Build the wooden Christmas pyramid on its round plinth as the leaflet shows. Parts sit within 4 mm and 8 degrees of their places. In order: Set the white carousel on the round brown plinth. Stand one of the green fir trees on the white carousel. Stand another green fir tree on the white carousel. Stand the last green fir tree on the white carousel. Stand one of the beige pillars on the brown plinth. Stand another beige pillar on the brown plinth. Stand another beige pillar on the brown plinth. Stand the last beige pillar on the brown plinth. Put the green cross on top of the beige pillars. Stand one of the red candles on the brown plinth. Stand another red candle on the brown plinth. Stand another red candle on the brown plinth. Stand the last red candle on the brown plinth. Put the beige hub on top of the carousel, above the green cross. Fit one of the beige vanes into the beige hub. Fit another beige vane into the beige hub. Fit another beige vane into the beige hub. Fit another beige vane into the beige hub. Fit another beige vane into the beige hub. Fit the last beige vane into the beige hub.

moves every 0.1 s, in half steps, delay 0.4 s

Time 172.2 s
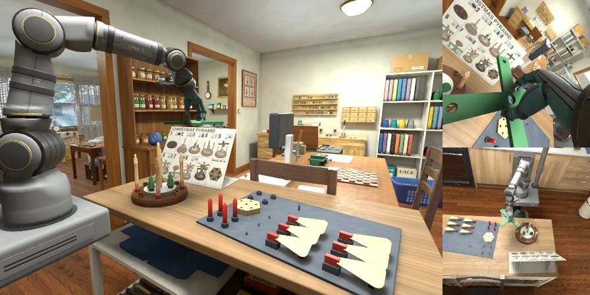C509 R473510456500600500554500584049t512509605i520571606m505571606e397460387

B499550501
B500543500
B500536500
B500529500
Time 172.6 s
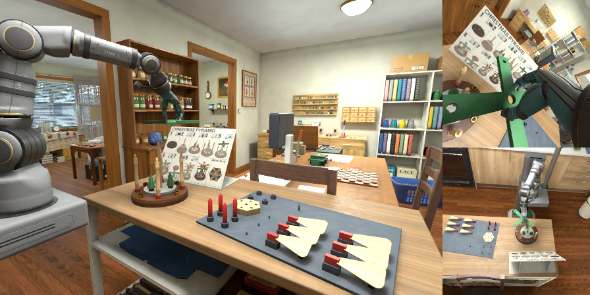C509 R451510469500600500554500584049t512509605i520571606m505571606e376460400

B500522500
B500514500
hold
hold
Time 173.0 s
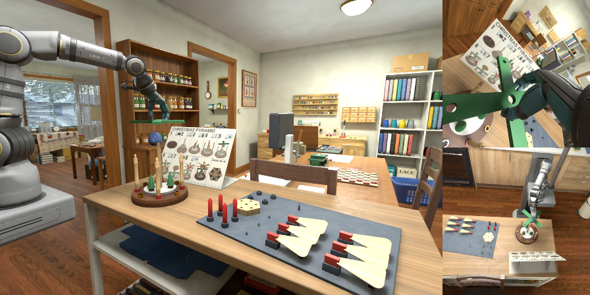C509 R437510477500600500554500584049t512509605i520571606m505571606e363460408

hold
hold
hold
hold
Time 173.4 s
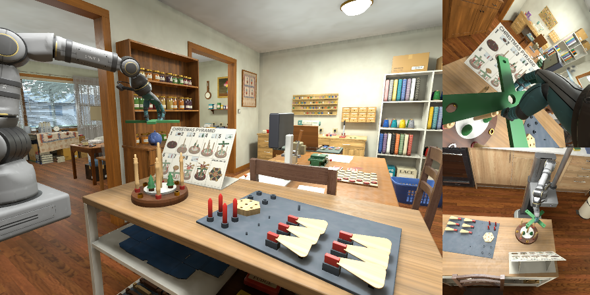C509 R435510478500600500554500584049t512509605i520571606m505571606e359460409

hold
R505516497
R509534494500502500500
R519562487
R523576486500504498500
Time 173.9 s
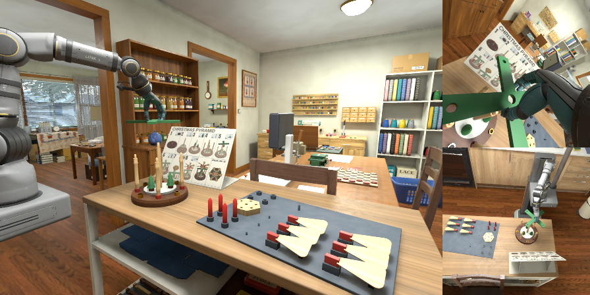C509 R435510478500600500554500584049t512509605i520571606m505571606e359460409

R521574486
R516558489
R509538494500502500500
R505522497
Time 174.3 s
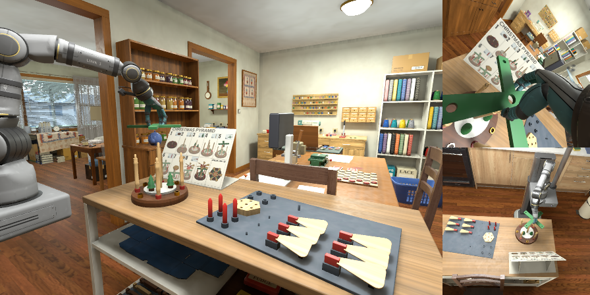C509 R438520477501600500555499583049t512509605i520571606m505571606e361460409

R502512500
R500506500
hold
hold
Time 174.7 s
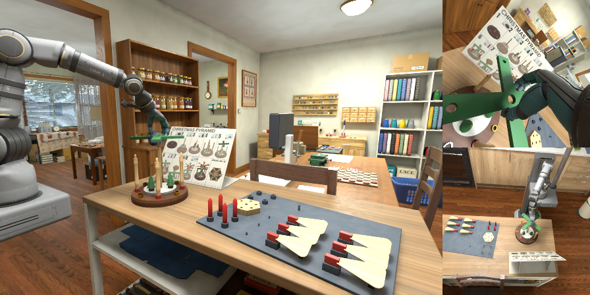C509 R439527475501600501556499583049t512509605i520571606m505571606e364461410

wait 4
R502502500
R502504500
R502508500
R500512500
R500514500
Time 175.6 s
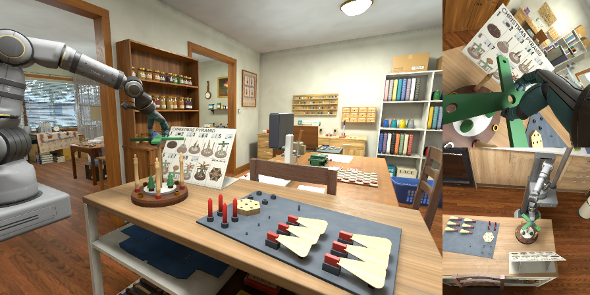C509 R439528475501600501556499583049t512509605i520571606m505571606e364461410

R500514500
R502512500
R502512500
R502514500
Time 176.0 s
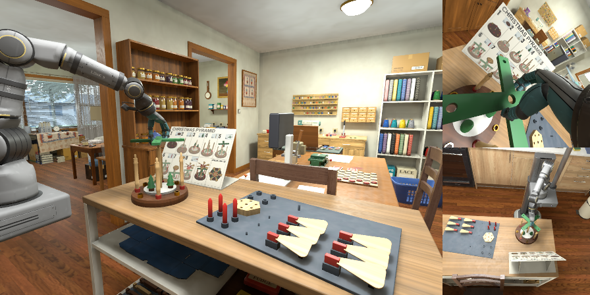C509 R439529475501600501556499583049t512509605i520571606m505571606e364461410

R500514500
R500514500
R500512500
R502514500
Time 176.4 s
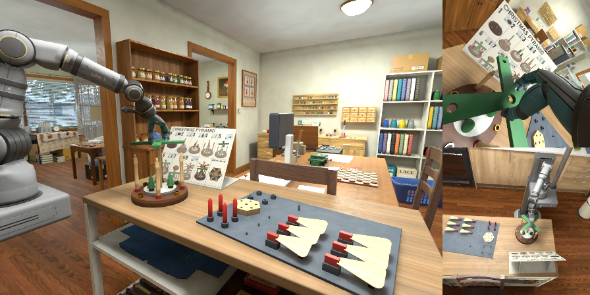C509 R439532475501600501556499583049t512509605i520571606m505571606e365461410

R502514500
R502514500
R500512500
R500512500
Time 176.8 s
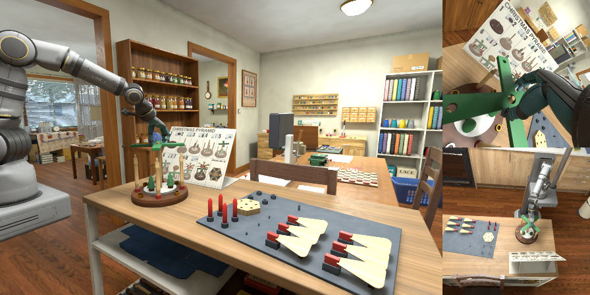C509 R439535475501600501556499583049t512509605i520571606m505571606e366461410

R500514502
R500514502
R500514500
R502512500
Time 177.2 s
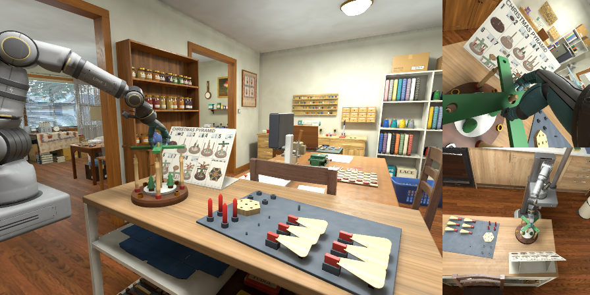C509 R439537475501600501556499583049t512509605i520571606m505571606e367461410

R502514500t499511499m499494499
R502514500
R500514500
R500512500
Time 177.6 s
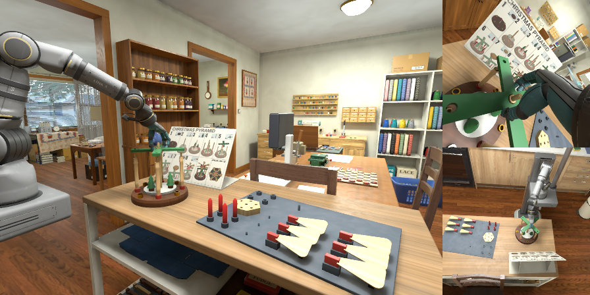C509 R439539475501600501556499583049t512509605i520571606m505571606e368462410

R500512500
R502514500
R502514500
R502514500
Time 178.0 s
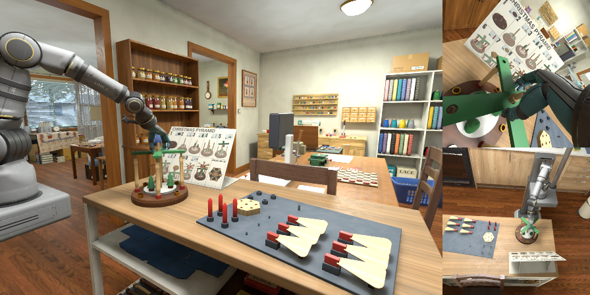C509 R439541475501600501556499583049t511509604i520571606m505571606e369462410

R500514500
R500510500
R500506500
hold
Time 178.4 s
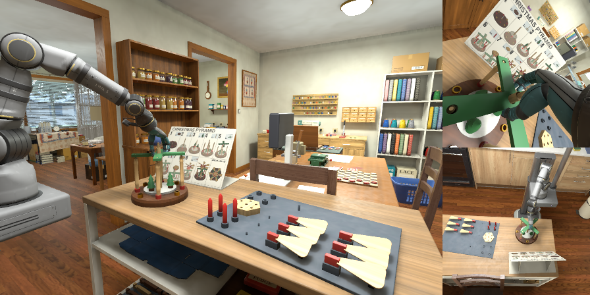C509 R439544475501600501556499583049t511509604i520571606m505571606e370462410

hold
Rt501505500i501497500m499497499
Rt500499500i500499500m500500501
Ri500501500m500501500
Rt500499500i500502500m500502500
Rt500499500i500503500m500502500
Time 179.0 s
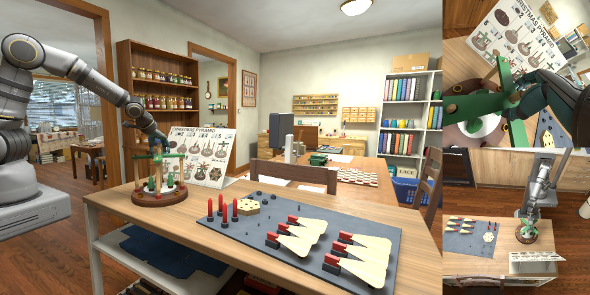C509 R439545475501600500556499583051t511508604i520571606m506572606e371462411

Rt500497500i500503500m500503500
Rt500496500i500504500m500504500
Rt500496500m500502500
Ri500501500
Rt501499500
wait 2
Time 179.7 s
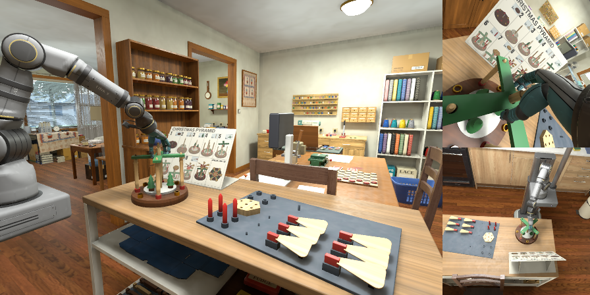C509 R439545475501600501556499583060t511503605i520576606m506576606e371463411

R502484500
R502468498t501502500i500499500m500498500
R510444492t501508500i500493500m500492500
R523434478498500500500t500512500i500489500m500488500
R548444452496498497500t500511500i500489500m500488500
R572468427495498495500t500511500i500489500m500489500
R589500412494496491500t500503500i500495500m500494500
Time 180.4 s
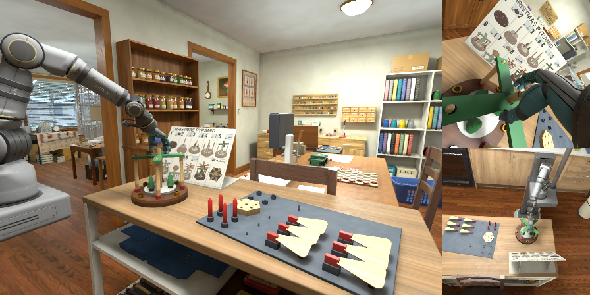C509 R439542475501600501556499583059t512504605i520575606m506575606e369462410

R594522406491494486500t500503500i500495500m500496500
R592538406487492481500t500500499i500498499m500498499
R592544406486492477500t500505499i500496499m500497499
R590548408486492477500t500501500i500499500m500500499
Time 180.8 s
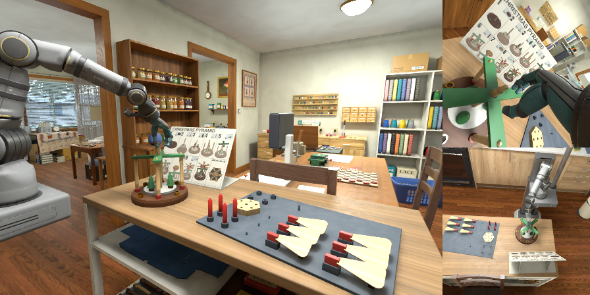C509 R450534465504600498555500583031t513517605i520561606m506560606e370462408

R592548408486492477500t500501500m500499500
R590548408486492477500t500505499i500498499m500498499e557534460
R590548408486492477500t500501500i500501500m500501500
R590548408487492475500i500501500
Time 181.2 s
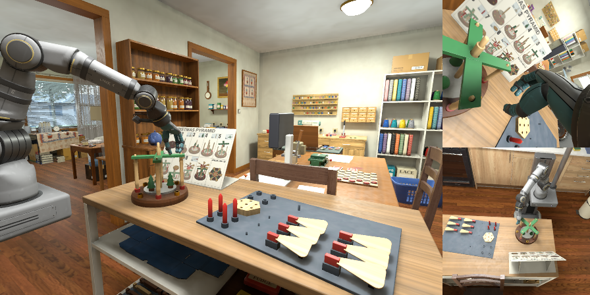C509 R463540450514599492551499586026t513519604i520558605m506558605e379465405

R589548410487492475500t500498501
R589548410489492475500
R587548409488492477500
R585544413490494480500
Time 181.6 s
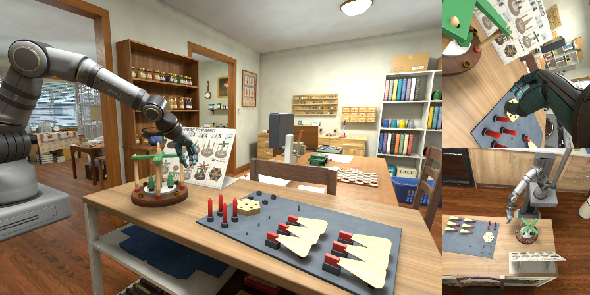C509 R481549432529595485546500589024t513521604i520558605m506558605e389472398

R575540421493494484500
R559530440
R541522459497498495500
R522514480
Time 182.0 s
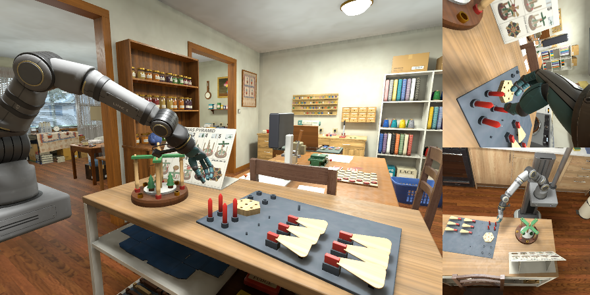C509 R495556418540589481543500590026t513520605i520558605m506559605e398482390

R510512492
R502510498
R500506500
hold
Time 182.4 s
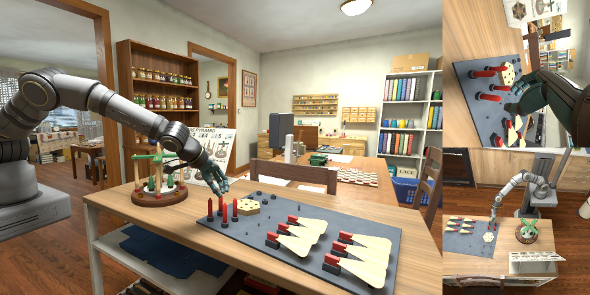C509 R504561408545587479541500591026t513520605i520558605m506559605e403490386

hold
hold
hold
hold
